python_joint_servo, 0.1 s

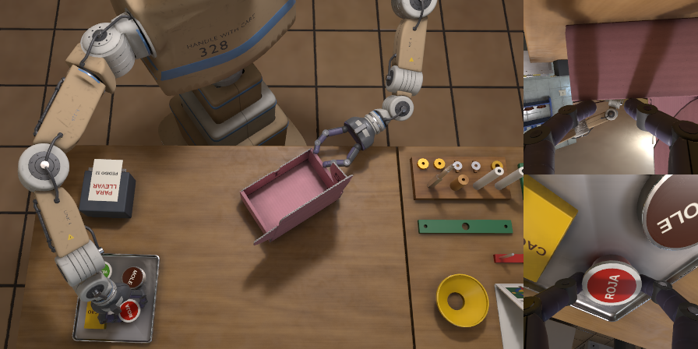R joints 101 59 -125 60 -52 15 9, 471 -582 826, 27 -1 -96, 3 100 0, 45, tips 0 -31 146, 0 31 146. L joints 71 36 -107 77 3 47 -29, 428 49 882, -5 -98 -20, 100 -5 1, 27, tips 0 22 145, 0 -22 146. Torso joints 457. Base. Camera 697 -339 2103, -25 18 -95, 57 82 0
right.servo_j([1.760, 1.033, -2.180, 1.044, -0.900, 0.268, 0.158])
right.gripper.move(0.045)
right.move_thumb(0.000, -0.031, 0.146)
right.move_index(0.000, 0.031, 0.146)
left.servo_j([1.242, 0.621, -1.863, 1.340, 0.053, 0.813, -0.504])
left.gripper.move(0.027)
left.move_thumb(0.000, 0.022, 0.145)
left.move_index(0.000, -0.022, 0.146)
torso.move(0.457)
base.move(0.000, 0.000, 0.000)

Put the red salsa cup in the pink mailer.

right.servo_j([1.834, 1.046, -2.177, 1.068, -0.973, 0.263, 0.143])
right.gripper.move(0.031)
right.move_thumb(0.000, -0.021, 0.144)
right.move_index(0.000, 0.017, 0.143)
left.servo_j([1.239, 0.619, -1.868, 1.338, 0.049, 0.803, -0.507])
left.move_index(0.000, -0.021, 0.146)
